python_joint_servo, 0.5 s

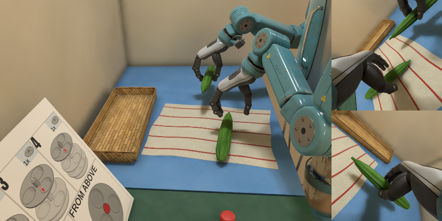R joints 1 21 -20 125 2 -81 28, 398 -195 89, 0 0 -100, 100 0 0, 30, tips 15 23 124, 21 68 125, 4 69 125. L joints 15 9 -64 118 -14 -101 61, 295 0 73, -11 0 -99, -99 1 11, 58, tips 15 -11 124, 21 -84 125, 4 -84 125. Torso joints 384. Base. Camera 256 811 528, 25 -84 -49, -96 -26 -6
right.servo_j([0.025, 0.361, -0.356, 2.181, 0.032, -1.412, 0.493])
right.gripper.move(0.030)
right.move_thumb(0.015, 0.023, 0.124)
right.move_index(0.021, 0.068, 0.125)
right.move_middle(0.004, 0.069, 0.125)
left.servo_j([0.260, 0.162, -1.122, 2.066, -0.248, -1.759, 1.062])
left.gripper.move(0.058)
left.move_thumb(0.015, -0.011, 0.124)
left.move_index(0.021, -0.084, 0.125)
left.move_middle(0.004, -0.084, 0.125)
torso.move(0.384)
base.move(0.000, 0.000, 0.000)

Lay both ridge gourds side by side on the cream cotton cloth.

right.servo_j([0.026, 0.361, -0.356, 2.182, 0.032, -1.414, 0.493])
right.gripper.move(0.016)
right.move_thumb(0.016, 0.037, 0.121)
right.move_index(0.021, 0.059, 0.123)
right.move_middle(0.004, 0.065, 0.124)
left.servo_j([0.255, 0.208, -1.094, 2.084, -0.223, -1.730, 1.052])
